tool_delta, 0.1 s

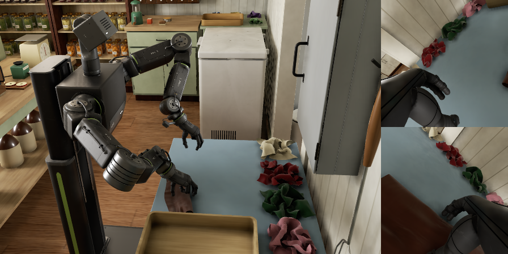R -54 894 1135, 0 100 0, 100 0 6, 64, tips 12 1 105, 20 78 105, 6 77 105, -8 34 55, -18 33 50. L -17 823 1362, 0 100 0, -96 0 28, 35, tips 13 -15 104, 20 -63 105, 6 -63 106, -8 -34 55, -18 -33 50. Base. Camera 1675, -1 47 88, 100 3 0

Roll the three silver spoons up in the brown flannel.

R500500507500500500501t500500500i500499500m500500500l501500500 L500500500500500500501t500500500i500500500m500500500r500500499l500500500 B500500500
